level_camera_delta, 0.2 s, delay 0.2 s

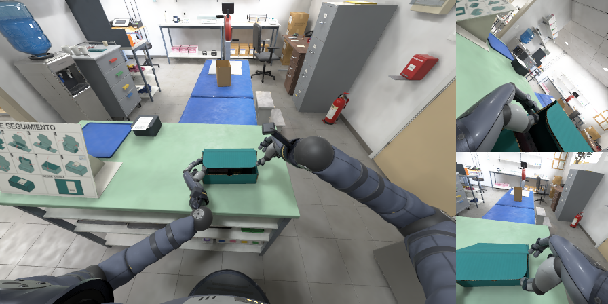R 113 398 361, -44 88 20, 34 -4 94, 52, tips 15 13 124, 24 80 126, 6 81 126, -10 40 66, -22 39 59. L -103 490 407, 39 3 92, 92 0 -39, 0, tips 15 -37 124, 23 -52 126, 6 -53 125, -10 -43 56, -22 -42 51. Base. Head 5 47. Camera 599, 0 73 69, 100 0 0

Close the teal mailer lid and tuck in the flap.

R435504523502472464501t500500500m500501500r500500500l500500500 L501502500499501500500t503486496i498508496m499507496r500500500l500500500 B500500500
